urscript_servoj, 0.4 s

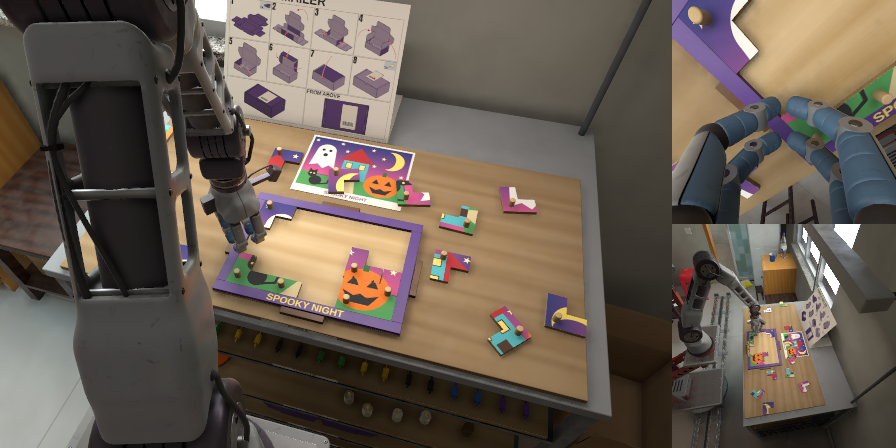R joints -17 26 129 -1 25 148, 648 121 949, 0 -1 -100, -65 -76 0, 3, tips 18 -10 147, 18 10 146, -18 10 147, -18 -10 147. Torso joints 480. Base. Camera 156 -192 1677, 60 17 -78, 26 -97 -1
servoj([-0.2963, 0.4569, 2.2430, -0.0138, 0.4408, 2.5889])
rq_move(248)
set_thumb([0.018, -0.010, 0.147])
set_index([0.018, 0.010, 0.146])
set_middle([-0.018, 0.010, 0.147])
set_ring([-0.018, -0.010, 0.147])
set_torso([0.480])
set_base([0.000, 0.000, 0.0000])

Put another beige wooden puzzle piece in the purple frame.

servoj([-0.2781, 0.4467, 2.2386, -0.0039, 0.4557, 2.5613])
rq_move(240)
set_thumb([0.019, -0.014, 0.147])
set_index([0.018, 0.013, 0.146])
set_middle([-0.018, 0.013, 0.147])
set_ring([-0.018, -0.013, 0.147])
set_base([0.000, 0.000, 0.0001])
